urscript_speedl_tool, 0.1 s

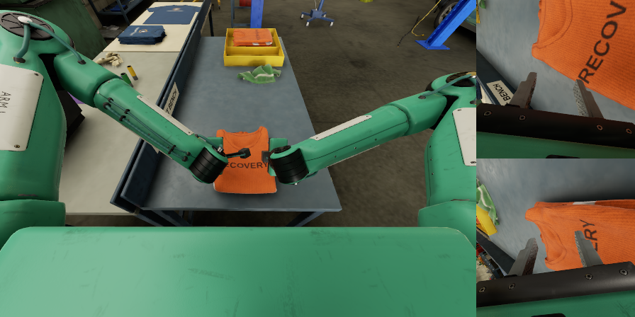R 118 467 342, 0 71 70, 0 70 -71, 56. L -71 466 348, -1 70 72, -1 71 -70, 56. Base. Head 0 56. Camera 1396, 0 83 56, 100 0 0

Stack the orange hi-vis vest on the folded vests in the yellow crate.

speedl(in_tool([0.000, -0.004, 0.013, 0.00, 0.00, 0.00]), a=5) # right
rq_move(125) # right
speedl(in_tool([0.000, -0.004, 0.013, 0.00, 0.00, 0.00]), a=5) # left
rq_move(125) # left
set_base([-0.080, 0.000, 0.00])
set_head([0.00, 0.00])
